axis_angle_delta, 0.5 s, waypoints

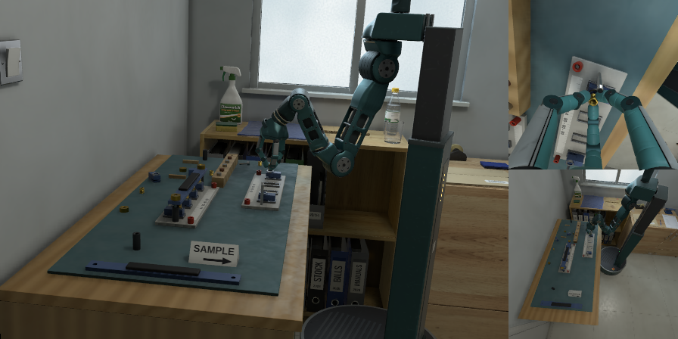R 364 199 920, 6 1 -100, -99 -11 -6, 12, tips 0 -14 152, 12 7 153, -13 7 152. Base. Camera -362 1843 1409, 42 -87 -27, -90 -44 5

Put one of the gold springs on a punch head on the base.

position: 0.0 0.0 -0.9; gripper: 0.0; thumb: 0.0 0.4 -0.1; index: -0.6 -0.3 -0.3; middle: 0.5 -0.3 -0.2
base: 0.0 0.0 0.0
